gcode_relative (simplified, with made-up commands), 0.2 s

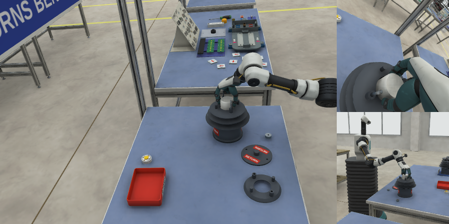R 513 -615 178, -1 0 -100, 70 -72 -1, 51, tips 15 14 124, 24 80 125, 6 80 125, -10 40 59, -21 39 53. Base. Camera 881 477 923, -8 -83 -56, -98 17 -12

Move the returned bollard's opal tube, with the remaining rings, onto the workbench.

G91 G1 X0.4 Y-1.0 Z6.9 A0.0 B0.0 C0.0 S36.6
M100 (ring) 0.1 0.8 -1.3
M100 (little) -0.4 1.0 -1.1
